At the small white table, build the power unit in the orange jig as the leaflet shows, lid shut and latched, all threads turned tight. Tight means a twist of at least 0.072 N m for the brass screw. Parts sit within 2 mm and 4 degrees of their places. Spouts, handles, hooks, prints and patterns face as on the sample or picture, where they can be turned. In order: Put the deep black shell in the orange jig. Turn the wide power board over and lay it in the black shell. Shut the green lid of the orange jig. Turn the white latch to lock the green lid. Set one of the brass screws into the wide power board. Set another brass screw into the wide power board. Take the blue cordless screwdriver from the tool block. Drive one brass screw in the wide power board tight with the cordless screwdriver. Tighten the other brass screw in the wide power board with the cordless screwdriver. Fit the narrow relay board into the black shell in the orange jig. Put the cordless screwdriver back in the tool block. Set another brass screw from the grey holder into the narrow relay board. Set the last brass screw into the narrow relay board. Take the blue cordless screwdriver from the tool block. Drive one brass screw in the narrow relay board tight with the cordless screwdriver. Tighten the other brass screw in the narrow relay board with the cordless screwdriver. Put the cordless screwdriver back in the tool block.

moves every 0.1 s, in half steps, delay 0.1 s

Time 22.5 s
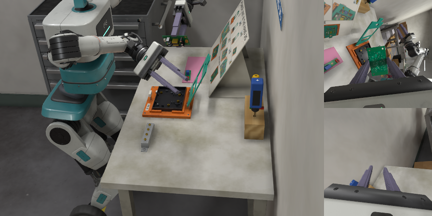C535 R506684540572523434438565455041e415639530 L498697652473537411490407465063e467662768

R548460467435472520500 L470448446474476564500
R545460483446468526500 L472452448476476560500
R540460499456464529500 L475456454477480554500
R529464520466456528500 L482468467483486541500
R517470541476448526500 L489480479490490527500
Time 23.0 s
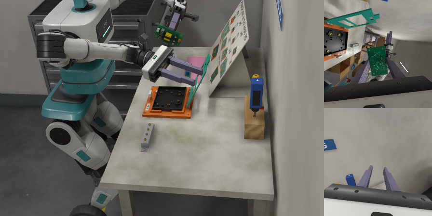C535 R517674537586511450448522417041e406637529 L492685640480505402541410487063e467669769

R504474562481438517500 L493488490495494512500
R493478581482432507500
R484482591478430495500 L500500498
R476486594471432486500
R468494592463438480500
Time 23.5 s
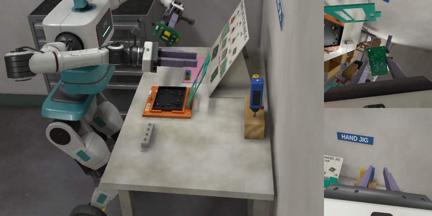C535 R514667559599510510510495401041e379651523 L491683638483500401550414492063e467671770

R462502589458444477500
R463512581458450477500
R465518570459456481500
R464522567455456481500e502538494
R458526569451452479500
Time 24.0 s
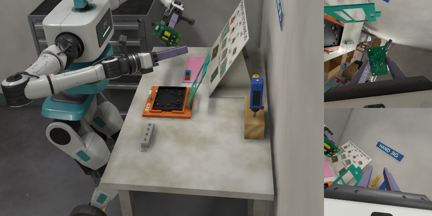C535 R505670579587503549545456422041e375667520 L491683637483500401549413492063e467671770

R456530569449446479500
R454536565449444479500
R454538563455440481500
R456538565463436480500
R462536565477438482500
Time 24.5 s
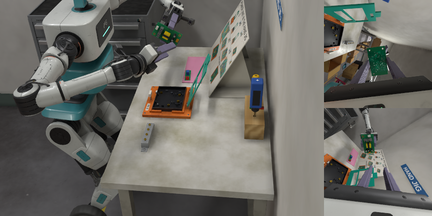C535 R491680599548520585557419487041e388677517 L491683638483500401549413492063e467671770

R466528564491442485500
R474520562505454488500
R486510559517468491500
R499500552526482496500
R511492545526496500500
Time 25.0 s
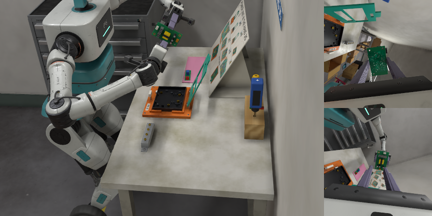C535 R486685614516511598549413502041e405689519 L491683638483500401549413492063e467671770

R514492537520504501500
R510494529
R505498518
R501500508
hold
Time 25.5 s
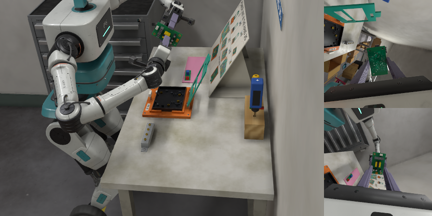C535 R488683622517500599549413491041e411696522 L491683638483500401549413492063e467671770

hold
hold
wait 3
R503500514
R506500530
R507498540502500500500
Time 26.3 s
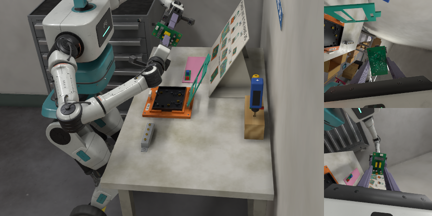C535 R489683625517500599549413492041e412697523 L491683637483500401549413492063e467671770

R505498544
R507500540500500498500e527502508
R506500534
R504498528
R503500522
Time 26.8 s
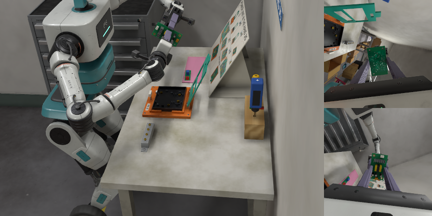C535 R490683635517499599548413491041e419698525 L491683638483500401549413492063e467671770

R503500512
hold
hold
R500500500500500500480
hold
hold
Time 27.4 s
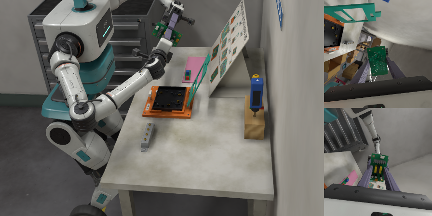C535 R490683637517499599548413491041e420698526 L491683638483500401549413492063e467671770

hold
hold
hold
R500500500500500500495
hold
hold
L500500500500500500519
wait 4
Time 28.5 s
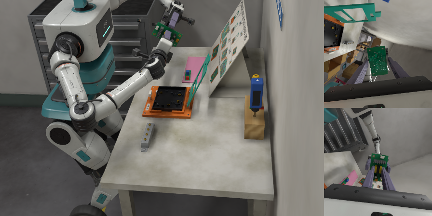C535 R490683637517499599548413491025e420698526 L491683638483500401549413492082e467671770

hold
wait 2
R497502484500500502500 L503500518
R494508468494502506500 L507502538502502500500e477488522
R490526467479506519500 L506514560514504495500
R490546471464510532500 L505530574529506488500
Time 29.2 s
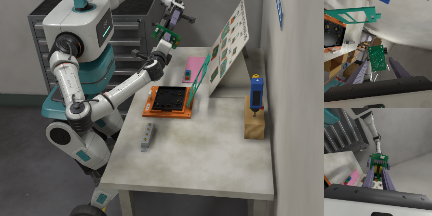C535 R489685633518504598552415494025e418697524 L491684643482502402549413489082e465670772

R490556473455512543500 L501550580547512479500
R490562475451514547500 L499566578560516474500
R492564472449516547500 L501574580568516473500
R492564472449518547500 L501574582570516471500
R492566472447524546500 L502572586570516471500
